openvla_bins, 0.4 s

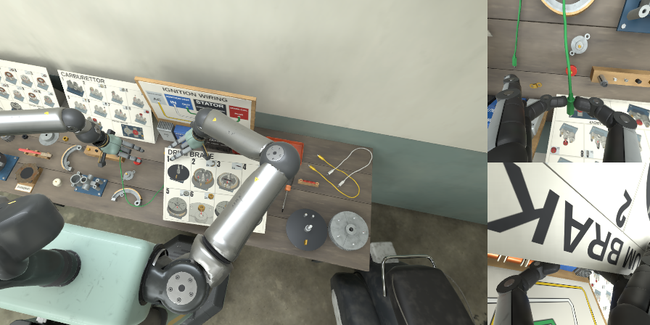R -205 -74 1108, -32 20 92, -84 40 -38, 24, tips 0 -22 129, 23 107 124, 0 20 131, -23 99 132. L -517 -44 1150, 8 26 96, -97 -18 13, 7, tips 0 16 128, 23 -84 143, 0 -9 130, -23 -77 145. Base. Camera 1208, 0 -38 -93

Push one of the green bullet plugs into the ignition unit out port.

132 131 126 137 116 123 55 128 128 128 128 128 128 128 128 128 128 128 128 128 128 128 128 128 128 0 128 128 128 128 128 128 128 128 128 128 128 128 128 128 128
